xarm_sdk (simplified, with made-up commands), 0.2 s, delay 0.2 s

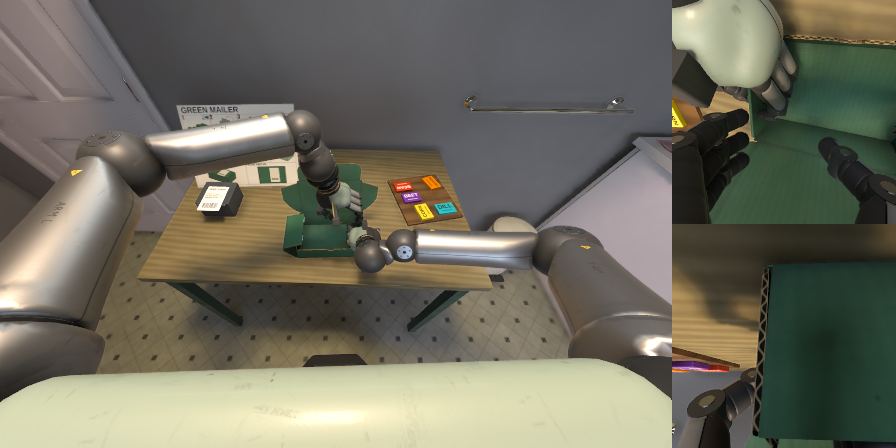R 556 -101 842, 77 -4 -64, 0 100 -7, 7, tips 0 -12 142, 23 17 145, 0 12 145, -23 8 144. L 557 -38 928, 16 -27 -95, 3 96 -27, 64, tips 0 42 145, 23 -40 147, 0 -40 147, -23 -40 147. Base. Camera 128 -4 1458, 59 -2 -80, -3 -100 0
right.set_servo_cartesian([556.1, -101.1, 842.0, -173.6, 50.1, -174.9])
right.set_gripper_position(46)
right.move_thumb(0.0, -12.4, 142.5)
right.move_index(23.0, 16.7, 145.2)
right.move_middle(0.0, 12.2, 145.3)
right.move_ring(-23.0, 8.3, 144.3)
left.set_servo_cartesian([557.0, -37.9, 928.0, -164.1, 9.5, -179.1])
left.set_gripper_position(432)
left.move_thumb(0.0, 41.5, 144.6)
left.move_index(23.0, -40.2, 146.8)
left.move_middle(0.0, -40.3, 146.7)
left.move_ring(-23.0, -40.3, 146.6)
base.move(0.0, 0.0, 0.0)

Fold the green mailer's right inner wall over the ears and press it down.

right.set_servo_cartesian([556.0, -101.2, 838.3, -173.4, 49.8, -174.7])
right.set_gripper_position(4)
right.move_thumb(0.0, 9.1, 131.4)
right.move_index(23.0, 10.6, 143.5)
right.move_middle(0.0, -2.4, 139.3)
right.move_ring(-23.0, -1.6, 140.3)
left.set_servo_cartesian([556.7, -68.3, 888.1, -163.8, 2.8, -177.9])
left.set_gripper_position(438)
left.move_thumb(0.0, 42.0, 144.6)
left.move_index(23.0, -40.3, 146.9)
left.move_middle(0.0, -40.8, 146.8)
left.move_ring(-23.0, -40.7, 146.6)
base.move(0.0, -0.1, 0.0)
